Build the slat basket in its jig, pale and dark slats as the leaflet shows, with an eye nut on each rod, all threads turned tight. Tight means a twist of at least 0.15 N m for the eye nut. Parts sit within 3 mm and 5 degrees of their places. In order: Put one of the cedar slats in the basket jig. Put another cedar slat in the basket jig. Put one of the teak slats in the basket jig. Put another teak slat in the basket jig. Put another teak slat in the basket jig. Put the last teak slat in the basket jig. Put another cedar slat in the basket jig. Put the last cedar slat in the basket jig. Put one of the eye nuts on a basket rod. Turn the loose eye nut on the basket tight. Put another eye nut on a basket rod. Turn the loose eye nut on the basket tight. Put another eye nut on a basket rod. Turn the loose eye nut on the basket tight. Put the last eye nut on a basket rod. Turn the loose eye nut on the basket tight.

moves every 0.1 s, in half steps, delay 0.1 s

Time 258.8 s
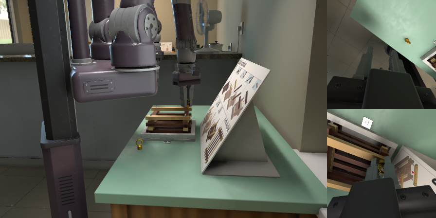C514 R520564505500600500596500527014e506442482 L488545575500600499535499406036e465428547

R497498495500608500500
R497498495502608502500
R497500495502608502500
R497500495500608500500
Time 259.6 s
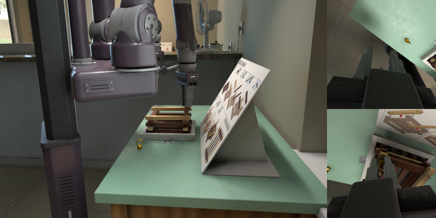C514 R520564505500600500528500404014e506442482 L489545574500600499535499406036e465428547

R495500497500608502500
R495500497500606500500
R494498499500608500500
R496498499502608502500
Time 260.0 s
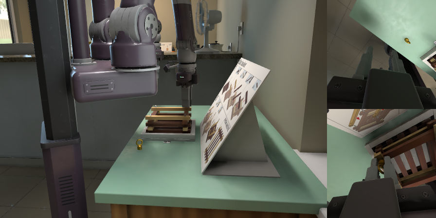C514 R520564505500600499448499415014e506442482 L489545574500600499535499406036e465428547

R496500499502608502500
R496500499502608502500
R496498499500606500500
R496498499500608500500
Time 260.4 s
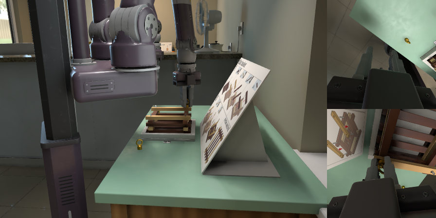C514 R520564505500600499400500492014e506442482 L489545574500600499535499406036e465428547

R498498498500584502500
R498498498500538502500
hold
hold
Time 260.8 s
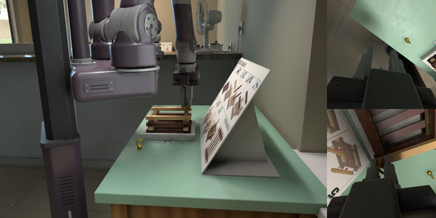C514 R520564505500600499404500530014e506442482 L489545574500600499535499406036e465428547

hold
hold
R498498498500500500514
hold
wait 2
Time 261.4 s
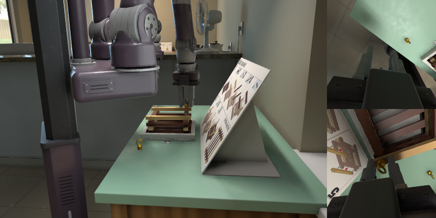C514 R519564505500600499404500530028e506442482 L488545574500600499535499406036e465428547

R499500496500476500500
R499500496500430500500
R500498498500400500500
R500498498502392500500
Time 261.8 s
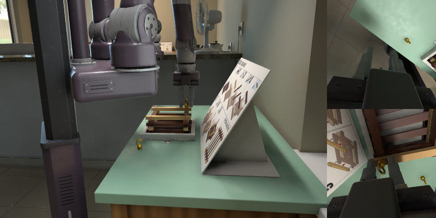C514 R520564505500600499400500495028e506442482 L488545574500600499535499406036e465428547

R500498498502392500500
R500498498500394500500
R500498498500392498500
R500500498500392498500
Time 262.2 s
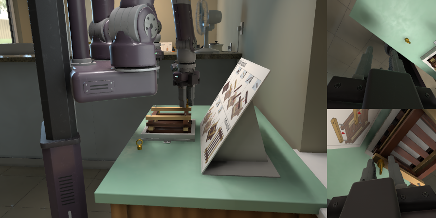C514 R520564505500600500437500423028e506442482 L488545574500600499535499406036e465428547

R498500498500394500500
R498498498500392500500
R500498498500392500500
R500498498500392500500
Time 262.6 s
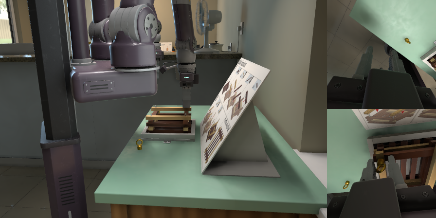C514 R519564505500600500504500400028e506442482 L488545574500600499535499406036e465428547

R499498496500392498500
R499498496500392498500
R500500498500392500500
R500500498500392500500
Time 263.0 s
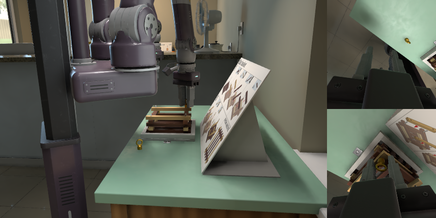C514 R520564505500600500583500445028e506442482 L488545574500600499535499406036e465428547

R500498498500392498500
R500498498500392498500
R498498498500392500500
R498498498500392500500
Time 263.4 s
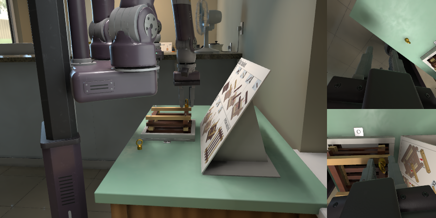C514 R520564505500600500597500525028e506442482 L488545574500600499535499406036e465428547

R500498498500392498500
R499500496500392498500
R499500496500392500500
R499498496500394500500
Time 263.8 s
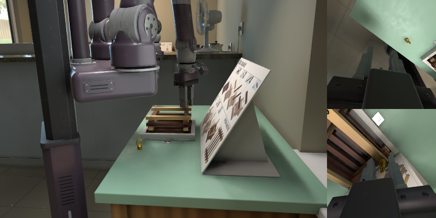C514 R519564505500600500547501589028e506442482 L488545574500600499535499406036e465428547

R500498498500394498500
R500498498500392498500
R500498498500392500500
R500500498500392500500
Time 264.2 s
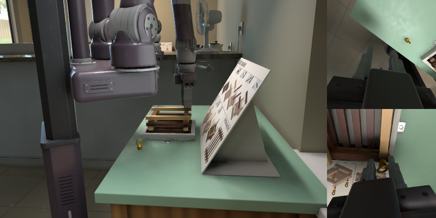C514 R520564505500600499466501594028e506442482 L488545574500600499535499406036e465428547

R498500498502416500500
R497498497502462500500
R499498496500492500500
hold
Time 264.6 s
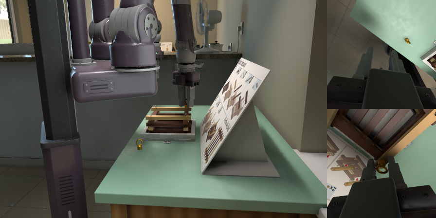C514 R519564505500600500426500567028e506442482 L488545574500600499535499406036e465428547

hold
hold
R500498498500500500472
hold
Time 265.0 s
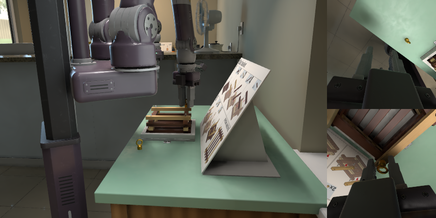C514 R520564505500600500426500567018e506442482 L488545574500600499535499406036e465428547

hold
hold
R500498498500508500500
R500498498500546500500
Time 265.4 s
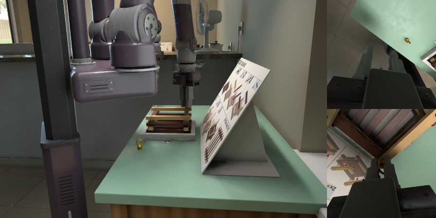C514 R520564505500600499428500569014e506442482 L488545574500600499535499406036e465428547

R500498498500588500500
R498498498500606500500
R498498498500608500500
R499498496502606500500
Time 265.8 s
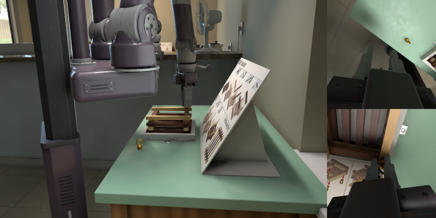C514 R520564505500600499494501600014e506442482 L488545574500600499535499406036e465428547

R499498496502608500500
R499500496500608500500
R500500498500608502500
R499498496500608502500
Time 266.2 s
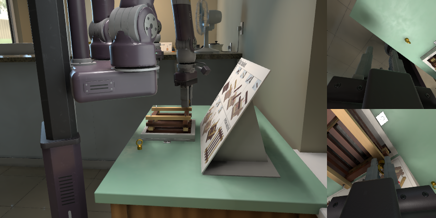C514 R520564505500600499569500572014e506442482 L488545575500600499535499406036e465428547

R497498495500608500500
R497500495500608500500
R497500495500608502500
R497500495500608502500
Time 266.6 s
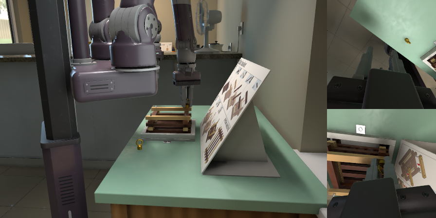C514 R520564506500600500600500497014e506442482 L489545575500600499535499406036e465428547

R497500495500610500500
R494500493500610500500
R494500493502608502500
R494500493502608502500
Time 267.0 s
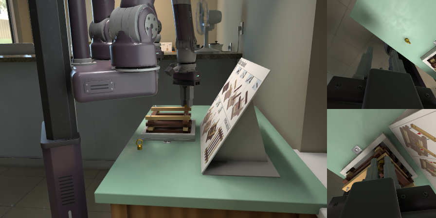C514 R520564506500600500565500424014e506442482 L489545575500600499535499406036e465428547

R495500495500608502500
R493500495500608502500
R493500495500608502500
R493500497500608502500
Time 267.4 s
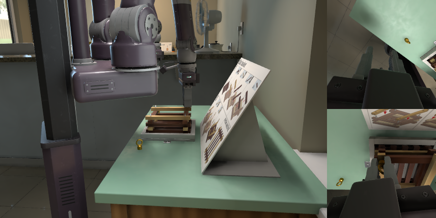C514 R520564505501600499497499400014e506442482 L489545574500600499535499406036e465428547

R493500497502608502500
R494500499502608502500
R494500499502608502500
R494500499502610502500
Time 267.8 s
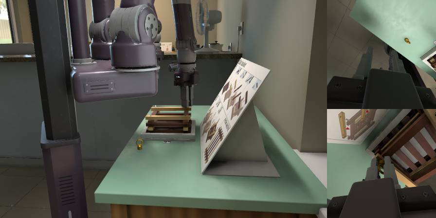C514 R520564505501600499424500435014e506442482 L489545574500600499535499406036e465428547

R496500499502608502500
R496500501502608502500
R496498501502600502500
R498498500502562500500
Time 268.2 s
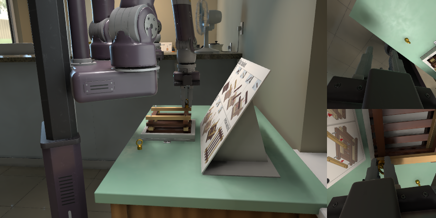C514 R520564505500600499402500520014e506442482 L488545574500600499535499406036e465428547

hold
hold
hold
R498498500502500500514
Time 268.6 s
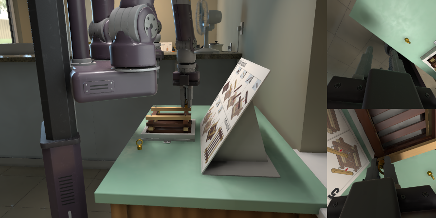C514 R520564505500600499404500529014e506442482 L488545574500600499535499406036e465428547

hold
hold
hold
R499500496500474500500
R499500496500430500500
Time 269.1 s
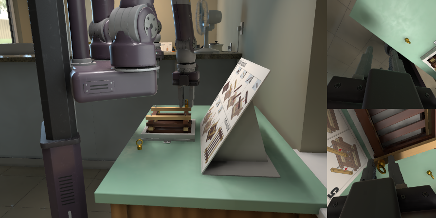C514 R520564505500600500404500529028e506442482 L488545574500600499535499406036e465428547

R500498498500402500500
R500498498500394500500
R500498498500392500500
R499500496500392500500
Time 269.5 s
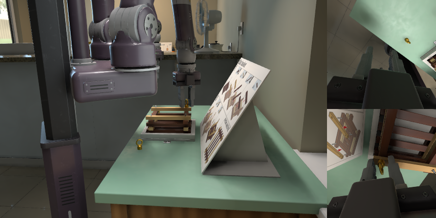C514 R520564505500600500406500465028e506442482 L488545574500600499535499406036e465428547

R498500498500392500500
R498498498500392500500
R499498496500392500500
R499498496500392500500
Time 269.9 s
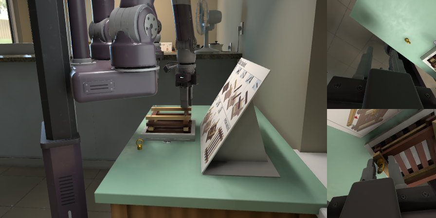C514 R520564505500600500474500403028e506442482 L488545574500600499535499406036e465428547

R500498498500392498500
R500500498500392498500
R498500498500392500500
R500498498500392500500
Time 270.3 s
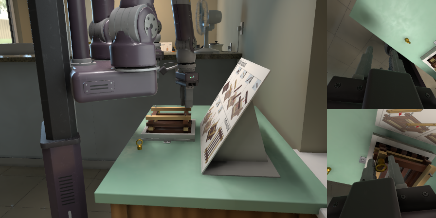C514 R520564505500600500545500411028e506442482 L488545574500600499535499406036e465428547

R499498496500394500500
R499498496500392500500
R500498498500392498500
R500500498500392498500
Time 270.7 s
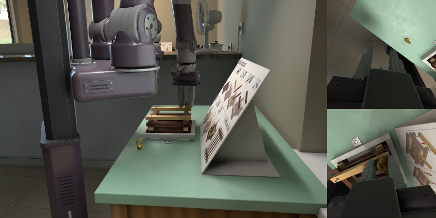C514 R520564505500600500599500484028e506442482 L488545574500600499535499406036e465428547

R498500498500394500500
R500498498500392500500
R500498498500392498500
R500498498500392498500
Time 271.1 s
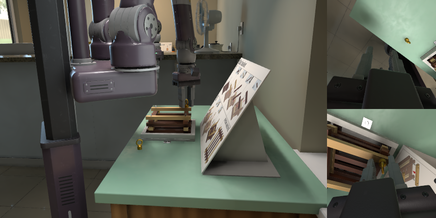C514 R520564505500600500578500562028e506442482 L488545574500600499535499406036e465428547

R500498498500392500500
R499498496500392500500
R499500496500392500500
R498500498500392500500
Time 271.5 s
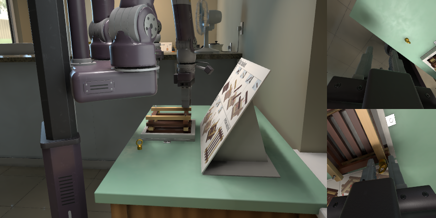C514 R520564505500600499507501600028e506442482 L488545574500600499535499406036e465428547

R498498498502392500500
R500498498502394500500
R500498498500418498500
R500498498500460498500
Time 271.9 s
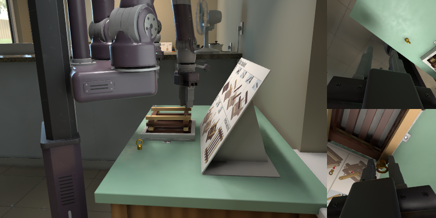C514 R520564505499600500439500579028e506442482 L488545574500600499535499406036e465428547

hold
hold
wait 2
R499500496
hold
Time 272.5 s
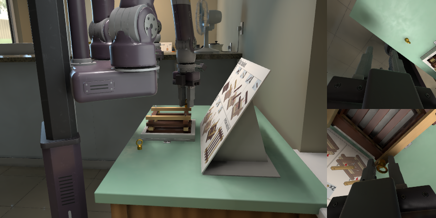C514 R520564505500600500426500567028e506442482 L488545574500600499535499406036e465428547

hold
hold
R500498498500500500472
hold
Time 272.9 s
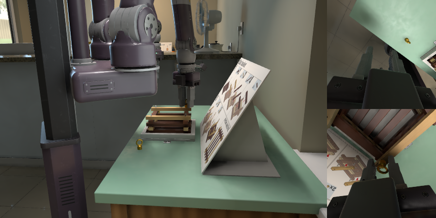C514 R520564505500600499426500567017e506442482 L488545574500600499535499406036e465428547

hold
hold
R499498496500524500500
R499498496502570502500
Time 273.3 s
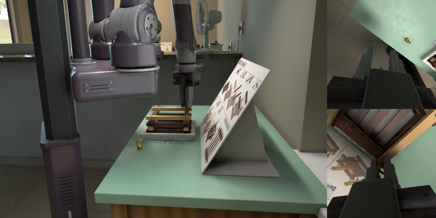C514 R520564505500600499431501573014e506442482 L488545574500600499535499406036e465428547

R500498498502600502500
R498500498500606500500
R500500498500608500500
R499498496502608502500
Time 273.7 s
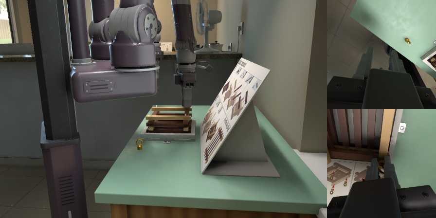C514 R520564505500600499504501600014e506442482 L488545574500600499535499406036e465428547

R499498496502608502500
R499500496500608500500
R499500496500608500500
R499500494500608502500
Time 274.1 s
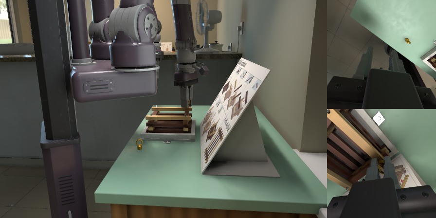C514 R520564505500600500577500564014e506442482 L488545575500600499535499406036e465428547

R499500494500608502500
R497500495500608500500
R496500493500608500500
R496500493500608502500
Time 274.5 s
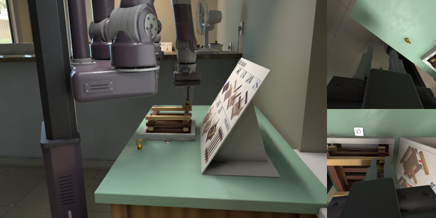C514 R520564506500600500600500497014e506442482 L489545574500600499535499406036e465428547

R496500493500608502500
R494500493500608500500
R494500493500608500500
R494502493500608502500
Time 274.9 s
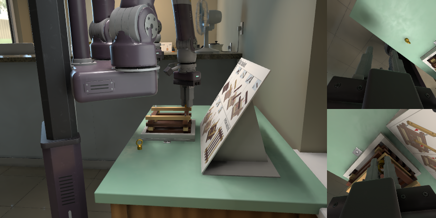C514 R520564505500600500556499417014e506442482 L489545574500600499535499406036e465428547

R494502493500608502500
R495500495500608502500
R495500495500608500500
R495500495500608500500
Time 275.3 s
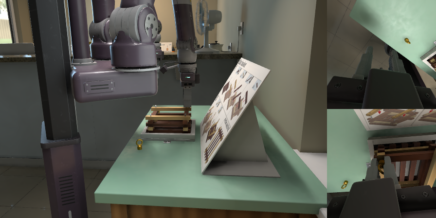C514 R520564505500600499477499403014e506442482 L489545574500600499535499406036e465428547

R495500497502608502500
R495500497502608502500
R496500499502608500500
R496498499500608500500
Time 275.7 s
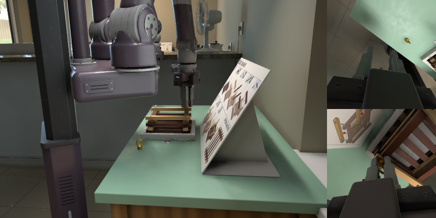C514 R520564505500600499413500451014e506442482 L489545574500600499535499406036e465428547

R496498499502608500500
R498498498502608500500
R498498498500584502500
R500498500500540500500
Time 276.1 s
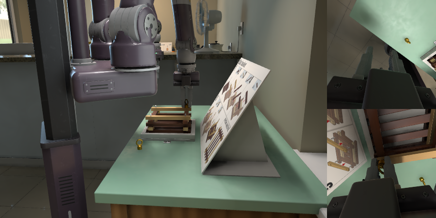C514 R520564505500600499403500525014e506442482 L488545574500600499535499406036e465428547

hold
hold
hold
R498498498500500500514
hold
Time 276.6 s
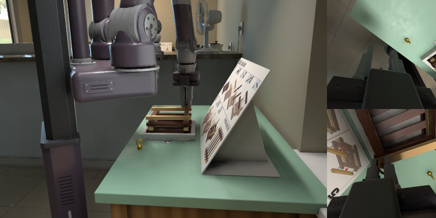C514 R520564505500600499404500529014e506442482 L488545574500600499535499406036e465428547

hold
R499500496
R499500496502476500500
R499500496500436500500
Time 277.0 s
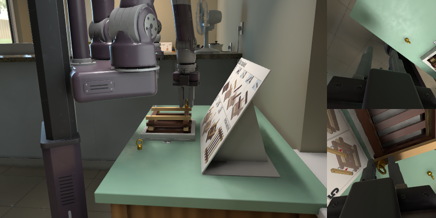C514 R520564505500600500402500522028e506442482 L488545574500600499535499406036e465428547

R500498498500408500500
R500498498500400500500
R500498498500400500500
R500498498500400500500
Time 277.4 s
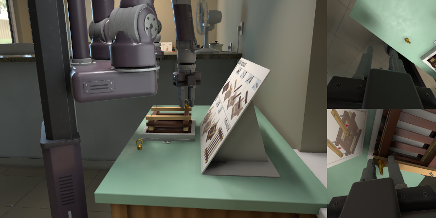C514 R520564505500600500413499451028e506442482 L488545574500600499535499406036e465428547

R500500498500400500500
R497500497500402500500
R497498497500402500500
R500498498502400500500
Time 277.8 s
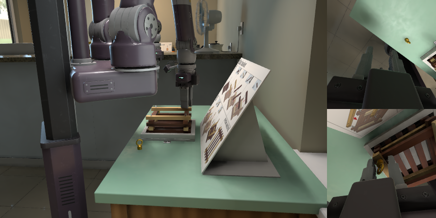C514 R520564505500600499471499404028e506442482 L488545574500600499535499406036e465428547

R500498498502400500500
R500498498500400498500
R500500498500400498500
R500500498500400500500
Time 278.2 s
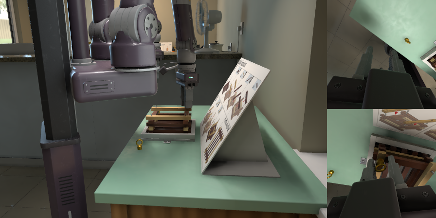C514 R520564505500600500547500412028e506443482 L488545574500600499535499406036e465428547

R500498498500424500500
R500498498500464500500
hold
hold
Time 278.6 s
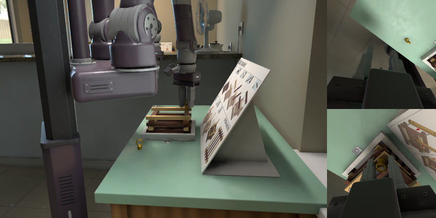C514 R520564505499600500574500433028e506443482 L488545574500600499535499406036e465428547

R500498498500500498472
hold
hold
hold
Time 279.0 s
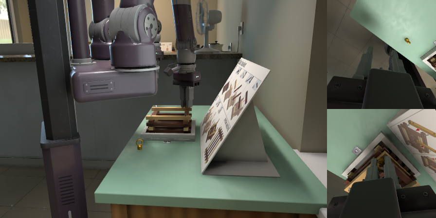C514 R520564505500600500575500433014e506443482 L488545574500600499535499406036e465428547

R497498497500508500500
R497498497500544500500
R499498496500582502500
R500498498500598502500
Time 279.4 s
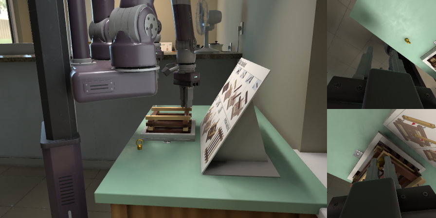C514 R520564505500600500549500413014e506443482 L488545574500600499535499406036e465428547

R498498498500600502500
R498498498500602500500
R498498498502598500500
R499498496502574502500
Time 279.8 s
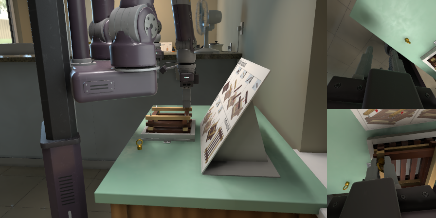C514 R520564505500600499475499403014e506442482 L488545574500600499535499406036e465428547

R499500496502548502500
R499500496500538500500
R499498496500494500500
R499498496
